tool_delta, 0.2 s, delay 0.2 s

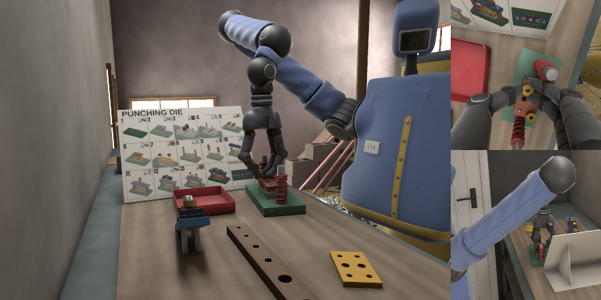R 97 190 832, 1 100 0, 92 -1 39, 10, tips 0 -17 175, 15 16 177, -15 15 177. Camera 281, 0 15 99, 100 3 0

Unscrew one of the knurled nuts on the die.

R501500497500500522508t500495500i500505500m500505500
